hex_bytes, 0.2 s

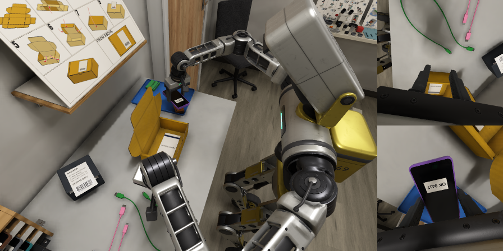R -32 660 760, -9 99 11, -81 0 -58, 69. L -71 592 265, -11 96 24, -95 -17 25, 41. Base. Camera 770, 3 75 66, 100 -5 0

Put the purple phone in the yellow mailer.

9CA8E7796862803A64762800800800800800800A1A800800800
